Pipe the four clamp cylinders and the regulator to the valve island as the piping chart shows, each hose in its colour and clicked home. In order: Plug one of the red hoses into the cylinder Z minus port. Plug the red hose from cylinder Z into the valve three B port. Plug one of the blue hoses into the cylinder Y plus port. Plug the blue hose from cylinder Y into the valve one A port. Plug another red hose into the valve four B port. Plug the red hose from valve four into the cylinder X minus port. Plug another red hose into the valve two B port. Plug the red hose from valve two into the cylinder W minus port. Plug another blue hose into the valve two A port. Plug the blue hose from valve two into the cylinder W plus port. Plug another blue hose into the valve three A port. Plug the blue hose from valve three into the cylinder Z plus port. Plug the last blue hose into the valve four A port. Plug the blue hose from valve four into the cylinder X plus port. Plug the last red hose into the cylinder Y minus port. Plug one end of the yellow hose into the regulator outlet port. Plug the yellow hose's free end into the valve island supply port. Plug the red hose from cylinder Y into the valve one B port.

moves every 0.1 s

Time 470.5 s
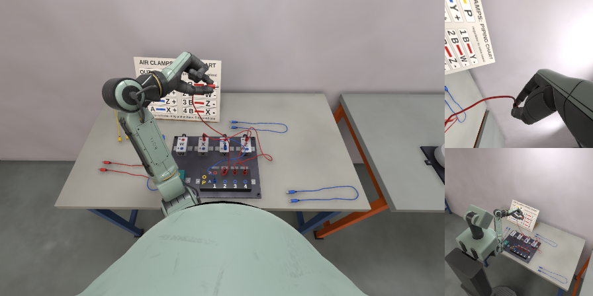C556 R492597376579558520501466594000t520543649i522570651m508554576r487552567e473643295 E500556

R470520502499491510500t502512497i502487496
R471522501498490512500t502514496i502485495
R472523500498489514500t502516494i503483494
R474523499497489515500t502518493i503481493
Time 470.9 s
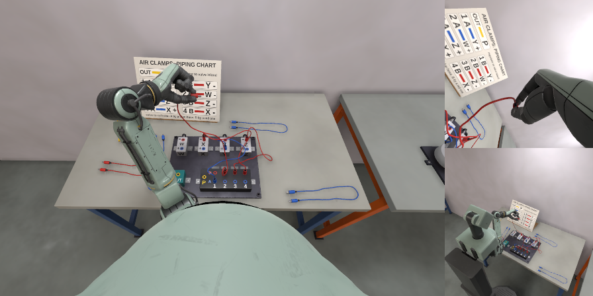C556 R476609378562572531491467594000t520543649i522570651m508554576r487552567e473646291 E500556

R476525498496489516500t502520493i503479492
R477527497495489517500t502522492i503477491
R478527497495489518500
R478528497494489519500
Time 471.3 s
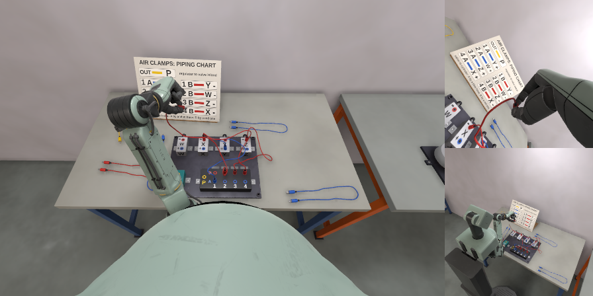C556 R464622377537587533483471594000t519543648i521569651m508554576r487552567e478649287 E500556

R479528498493489519500
R482528499492489519500
R486527502492490519500
R493527505491491518500
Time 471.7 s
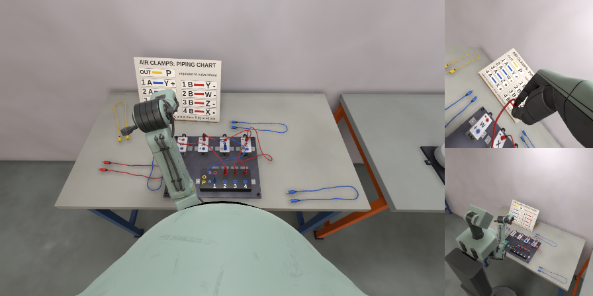C556 R454634376507596526475476594000t519543648i521569651m508554576r487552567e485652284 E500556

R499527509490492517500
R505527513489493517500
R511526517488495516500
R518525520488496515500
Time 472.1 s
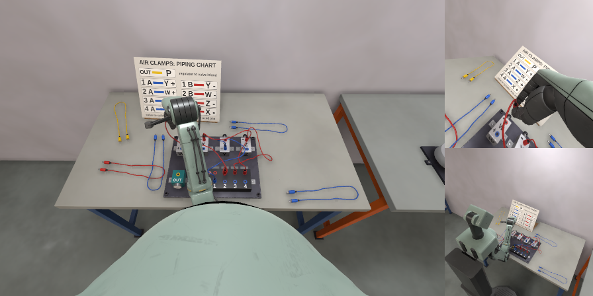C556 R454647380481598508470486594000t519543648i521569651m508554576r487552567e494653286 E500556

R523524522488497514500
R524523522488498512500
R521522520489499510500
R516522516491499509500
